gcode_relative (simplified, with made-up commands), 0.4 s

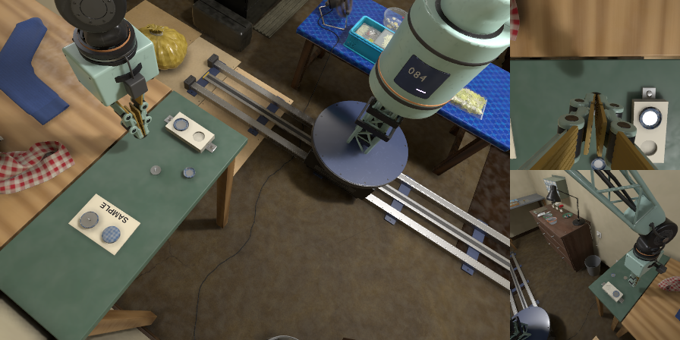R 815 -507 87, 2 -2 -100, -99 14 -2, 3. Camera 1026 -123 712, -41 -15 -90, -56 82 11

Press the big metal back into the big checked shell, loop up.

G91 G1 X-70.1 Y28.2 Z-7.9 A0.0 B0.0 C0.0 S0.0
